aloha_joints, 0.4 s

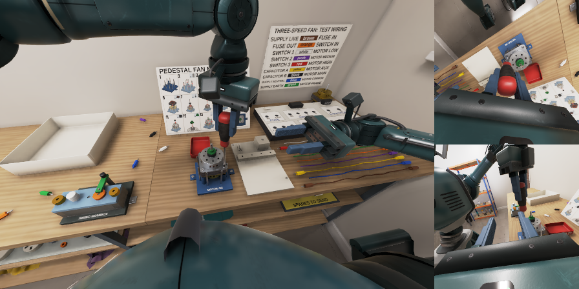R joints 90 92 -106 119 -1 63 -105, 325 -215 240, 0 100 0, 100 0 0, 48. L joints 119 1 -97 86 120 -86 39, 381 -80 252, 0 -1 -100, 68 73 -1, 29. Torso joints 382. Base. Head -10 45. Camera 109 -13 473, 70 -12 -71, -17 -99 0
[2.081, 0.021, -1.691, 1.496, 2.094, -1.507, 0.680, 0.26, 1.577, 1.608, -1.845, 2.072, -0.011, 1.104, -1.836, 0.44, 0.382, 0.000, 0.000, 0.000, -0.166, 0.785]

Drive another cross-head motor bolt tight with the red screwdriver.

[1.976, 0.035, -1.585, 1.500, 1.983, -1.596, -0.209, 0.00, 1.578, 1.607, -1.845, 2.071, -0.010, 1.104, -1.836, 0.44, 0.382, 0.000, 0.000, 0.000, -0.165, 0.785]
